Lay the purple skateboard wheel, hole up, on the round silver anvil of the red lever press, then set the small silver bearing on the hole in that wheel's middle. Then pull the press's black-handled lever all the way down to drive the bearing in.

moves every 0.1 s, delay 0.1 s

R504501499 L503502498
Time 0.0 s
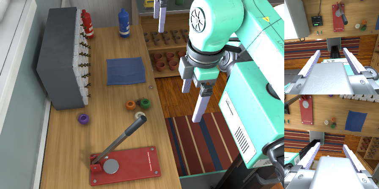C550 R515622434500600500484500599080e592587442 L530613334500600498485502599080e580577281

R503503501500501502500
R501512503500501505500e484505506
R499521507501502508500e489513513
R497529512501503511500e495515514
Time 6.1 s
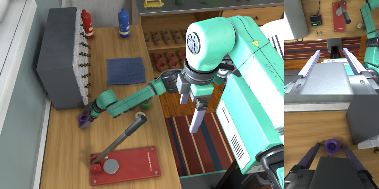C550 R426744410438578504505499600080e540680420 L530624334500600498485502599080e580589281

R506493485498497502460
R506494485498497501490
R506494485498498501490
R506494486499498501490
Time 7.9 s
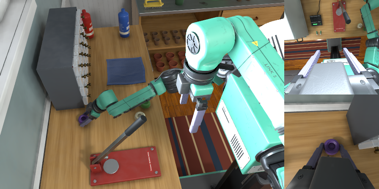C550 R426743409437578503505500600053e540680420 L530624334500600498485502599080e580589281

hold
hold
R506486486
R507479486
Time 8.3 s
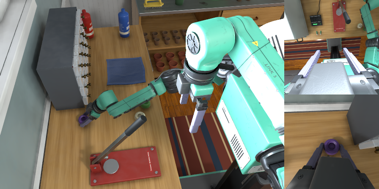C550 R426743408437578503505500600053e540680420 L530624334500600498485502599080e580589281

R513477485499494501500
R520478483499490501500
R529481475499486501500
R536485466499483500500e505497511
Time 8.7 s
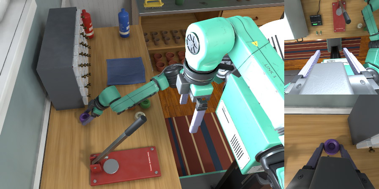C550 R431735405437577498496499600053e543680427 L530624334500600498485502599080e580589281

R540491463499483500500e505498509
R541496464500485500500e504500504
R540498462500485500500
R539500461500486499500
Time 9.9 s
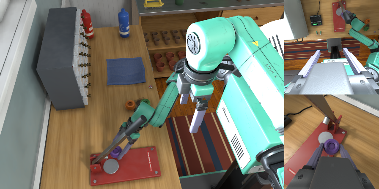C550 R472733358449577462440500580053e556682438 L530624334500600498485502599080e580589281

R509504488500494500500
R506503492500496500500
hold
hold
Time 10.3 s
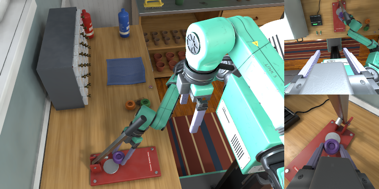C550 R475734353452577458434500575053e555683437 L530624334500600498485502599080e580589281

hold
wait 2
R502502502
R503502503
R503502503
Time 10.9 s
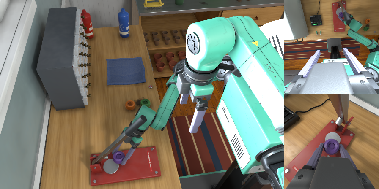C550 R475734354452577458434500575053e555683437 L530624334500600498485502599080e580589281

hold
hold
R501500499
R496501495
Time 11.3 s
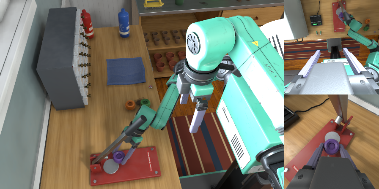C550 R475735354452577458434500575053e556683437 L530624334500600498485502599080e580589281

R491501491
R488502489
R488504489
R490505490
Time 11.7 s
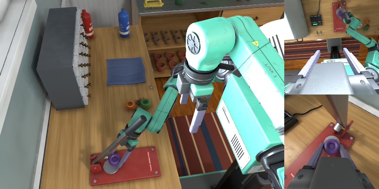C550 R470735350452577458434500575053e552684433 L530624334500600498485502599080e580588281

R493506493
R497506496
R500506499
R502504500
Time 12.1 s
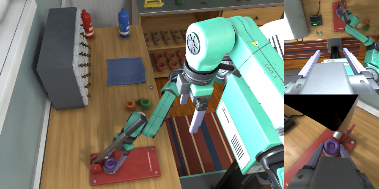C550 R466737347452577458434500575053e550686428 L530624334500600498485502599080e580588281

R503503501500500500510
hold
hold
hold
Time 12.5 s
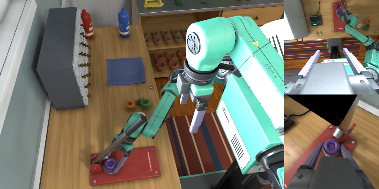C550 R466738348452577458434500575063e550686428 L530624334500600498485502599080e580588281

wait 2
R507495504
R513489510501499499500
R517485517502497497500e493486510
R519484524503496494500e491480513
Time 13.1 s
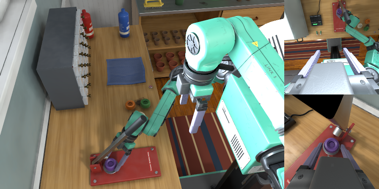C550 R468736349453578458434500575063e551685430 L530624334500600498485502599080e580589281

R521486536507496489500
R521488546510498486500
R520491551511502486500
R518494554512505486497
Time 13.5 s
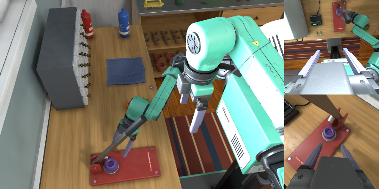C550 R476730364466587464430503572063e552674441 L530624334500600498485502599080e580589281

R516496555513507486500
R516498554513508487500
R516500553512510487497
R516500553512511487494
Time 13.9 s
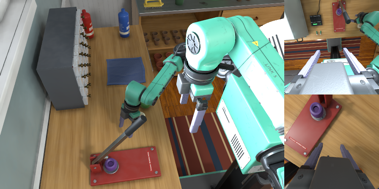C550 R483728386481597482438502578060e554666448 L530624334500600498485502599080e580589281

R516501553512511487500
R517502554511511487500
R518502554510510487500
R519502554509510487495
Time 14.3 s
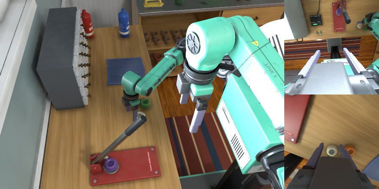C550 R489728408498600500451499587054e557662451 L530624334500600498485502599080e580589281

R520503554509511486500
R522504554508511486497
R523505554507511485500
R524506553506510485500
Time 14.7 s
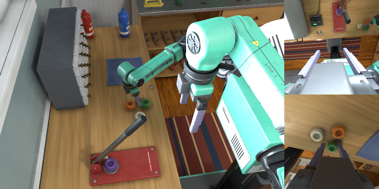C550 R496729432520597511464497593046e558659453 L530624334500600498485502599080e580589281

R524507550505509486500
R525507547504509486500e478511483
R524507541502508487500
R521506534501506489497
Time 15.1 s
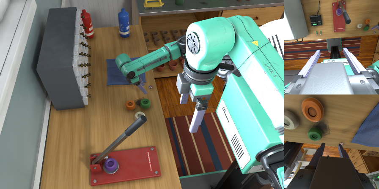C550 R505732454543590512478497597046e557660452 L530624334500600498485502599080e580589281

R520507524501505490500
R517506516501504492500
R514505508500503495500
R512504502500501497500
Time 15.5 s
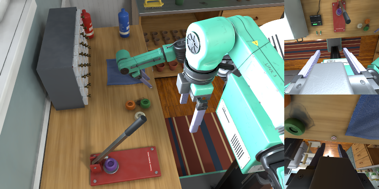C550 R511735466557582508486500599043e553663448 L530624334500600498485502599080e580589281

R509503499500500498500
hold
hold
hold
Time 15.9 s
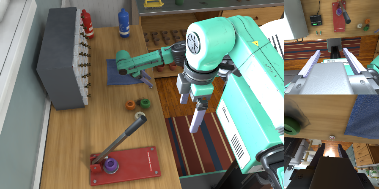C550 R513736468560580508487501599043e551665446 L530624334500600498485502599080e580589281

hold
hold
R507499496
R507499495
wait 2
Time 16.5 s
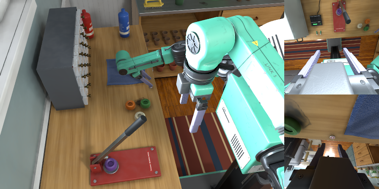C550 R513736467560580508487500599043e551664446 L530624334500600498485502599080e580589281

hold
R508505497
R510510497
R510512497
R509511497
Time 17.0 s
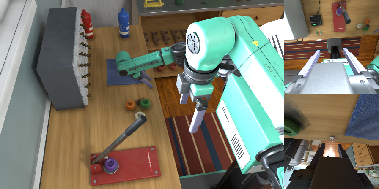C550 R513738467560580508487500599043e551665446 L530624334500600498485502599080e580589281

R508510496
R508508496
R508506496
R508503496
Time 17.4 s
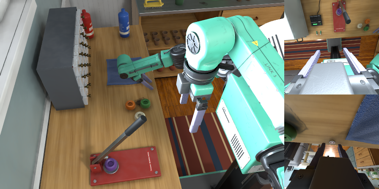C550 R514743467560580508487500599043e550667444 L530624334500600498485502599080e580589281

R508501496
hold
R508499496500501501460
R508499496500501501460
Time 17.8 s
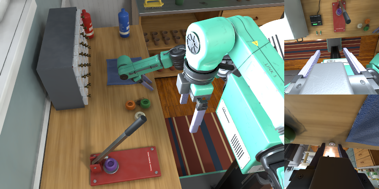C550 R514744468560580508487500599043e550668443 L530624334500600498485502599080e580589281

R508499496500500500460
R508498496500500500479
hold
R508499495
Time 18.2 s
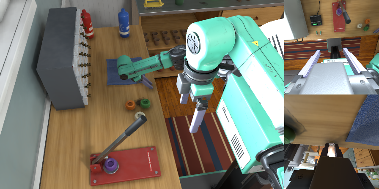C550 R514744468560580508487500599020e550668443 L530624334500600498485502599080e580589281

hold
hold
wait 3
R507491494
R506484490500501501500
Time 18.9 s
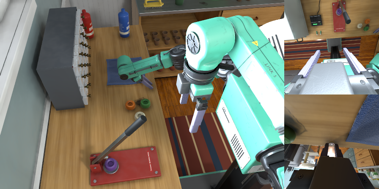C550 R514744467560580508487500599020e550668444 L530624334500600498485502599080e580589281

R507482484500505501500
R506483477499510500500
R504484468499515500500
R501484461499518500500
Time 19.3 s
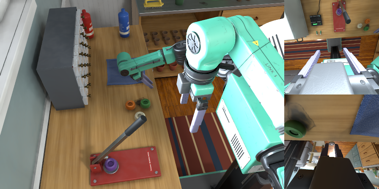C550 R514736461560580502498500600020e553665447 L530624334500600498485502599080e580589281

R499486456500519500500
R496487452500520501500e484501488
R494488450499520501500e481499487
R490488449499520501500
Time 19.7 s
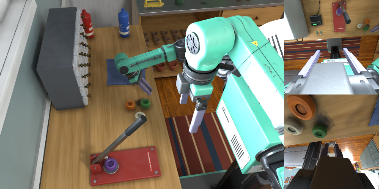C550 R512730443558580486525499597020e554663449 L530624334500600498485502599080e580589281

R486490447499520501500
R482491445499520501500
R479492445499520500500
R478493446500519500500
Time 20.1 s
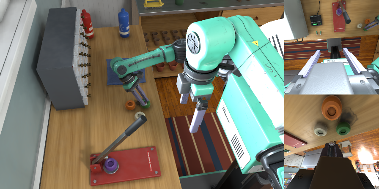C550 R504726420551580470551500586020e552662448 L530624334500600498485502599080e580589281

R477495447500519501500
R475496448500519502500
R474497449499518501500
R474497448499517501500
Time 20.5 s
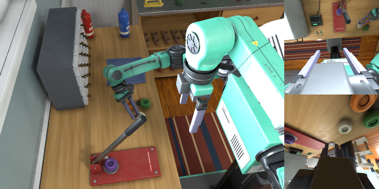C550 R492724398542580457572499569020e546665441 L530624334500600498485502599080e580589281

R473498447500517502500
R473499447500516502500
R474501449500516502500
R477502450500516502500
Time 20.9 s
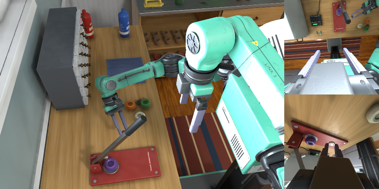C550 R479723376531580448586500550020e539668431 L530624334500600498485502599080e580589281

R481502454499514502500
R486502458499512503500
R493503464499510503500
R498502469500508503500
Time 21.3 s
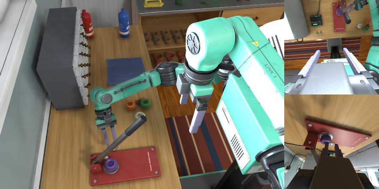C550 R469725359519580443595500530020e534670420 L530624334500600498485502599080e580589281

R503500475499504502500
R507498479
R508495485499498503500
hold
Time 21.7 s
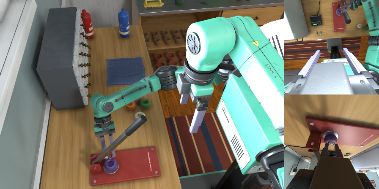C550 R467728353514580442598499522020e533672416 L530624334500600498485502599080e580589281

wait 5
R509491489
hold
hold
R510491483
